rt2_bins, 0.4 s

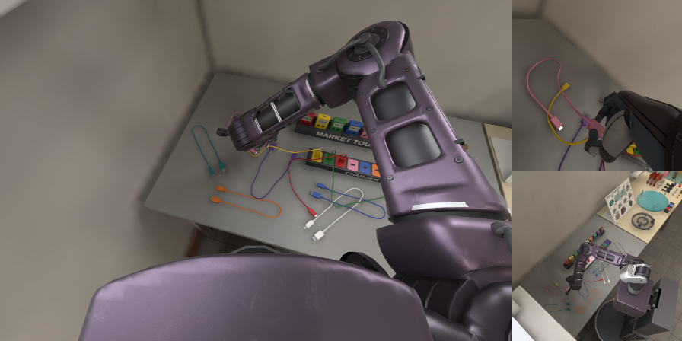R 486 -22 889, 2 -6 -100, 88 -48 4, 6, tips 15 25 91, 15 50 92, 5 38 54, -9 35 48, -18 35 44. Base. Head 0 63. Camera 114 -1 1429, 45 0 -89, 0 -100 0

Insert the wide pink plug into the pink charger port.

0 79 85 130 116 133 233 255 128 130 126 129 126 126 128 128 127 128 128 128 128 128 128 128 128 128 128 128
